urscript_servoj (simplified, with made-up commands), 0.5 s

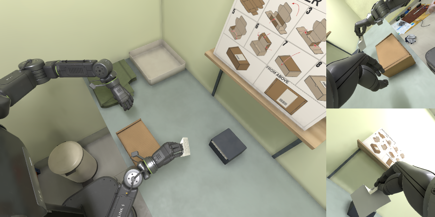R joints 4 16 -28 114 -56 -37 65, 560 -127 981, 85 -3 -53, 53 -2 85, 0, tips 10 39 102, 18 38 104, 1 42 106, -11 42 101, -24 40 92. L joints 51 56 -56 102 96 -66 -47, 479 187 945, 0 -2 -100, -16 99 -2, 17, tips 13 -25 104, 18 -54 105, 3 -54 105, -11 -55 103, -23 -56 92. Torso joints 762. Base. Camera 376 -316 1650, 30 46 -84, 82 -57 -2
right: servoj([0.0632, 0.2780, -0.4802, 1.9895, -0.9740, -0.6490, 1.1346])
right: rq_move(255)
right: set_thumb([0.010, 0.039, 0.102])
right: set_index([0.018, 0.038, 0.104])
right: set_middle([0.001, 0.042, 0.106])
right: set_ring([-0.011, 0.042, 0.101])
right: set_little([-0.024, 0.040, 0.092])
left: servoj([0.8843, 0.9713, -0.9841, 1.7756, 1.6769, -1.1490, -0.8131])
left: rq_move(201)
left: set_thumb([0.013, -0.025, 0.104])
left: set_index([0.018, -0.054, 0.105])
left: set_middle([0.003, -0.054, 0.105])
left: set_ring([-0.011, -0.055, 0.103])
left: set_little([-0.023, -0.056, 0.092])
set_torso([0.762])
set_base([0.000, 0.000, 0.0000])

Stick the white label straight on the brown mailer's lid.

right: servoj([-0.0651, 0.1934, -0.7771, 2.1100, -1.2845, -0.8597, 1.1783])
right: set_thumb([0.020, 0.054, 0.096])
right: set_index([0.016, 0.032, 0.101])
right: set_middle([0.004, 0.030, 0.099])
right: set_ring([-0.011, 0.043, 0.101])
right: set_little([-0.023, 0.040, 0.092])
left: servoj([0.8844, 0.9703, -0.9844, 1.7737, 1.6766, -1.1490, -0.8140])
left: rq_move(202)
left: set_index([0.018, -0.055, 0.105])
set_base([0.000, 0.000, -0.0001])
